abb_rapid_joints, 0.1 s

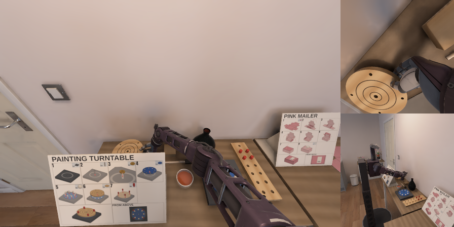R joints 60 0 -77 42 89 -58 118, 549 148 41, -5 93 -36, 2 -36 -93, 9, tips 12 28 104, 20 50 105, 5 50 105, -8 34 52, -17 33 47. Torso joints 730. Base. Camera 138 -3 643, 78 -2 -62, -3 -100 0
MoveAbsJ [60.3,-0.4,-77.3,42.1,89.0,-58.2,118.4], vmax, fine, tool0;
g_MoveTo 9.4;
Set_thumb [12.5,27.8,104.0];
Set_index [19.9,49.6,105.3];
Set_middle [5.3,49.9,104.8];
Set_ring [-8.1,33.7,51.7];
Set_little [-17.3,32.9,46.8];
Set_torso [729.5];
Set_base [0.0,0.0,0.0];

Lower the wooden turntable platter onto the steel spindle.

MoveAbsJ [56.9,1.2,-70.7,41.0,95.1,-57.1,108.3], vmax, fine, tool0;
g_MoveTo 0.0;
Set_thumb [15.5,52.0,93.5];
Set_index [17.7,36.7,100.2];
Set_middle [4.3,38.1,99.1];
Set_ring [-8.1,33.7,50.8];
Set_little [-17.2,32.9,45.0];
